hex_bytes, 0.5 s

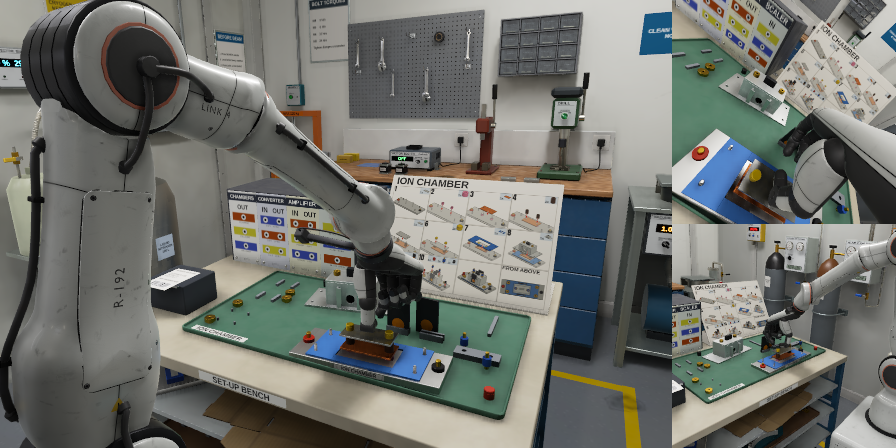R 69 430 820, 0 100 0, 42 0 91, 15, tips 24 40 156, 25 89 156, 9 62 105, -14 57 94, -30 56 84. Base. Camera 491, -1 27 96, 100 3 0

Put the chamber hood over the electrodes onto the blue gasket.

9E6ABF64380E800782EC87FF8277F4800800800800800800800800800800800800800800800
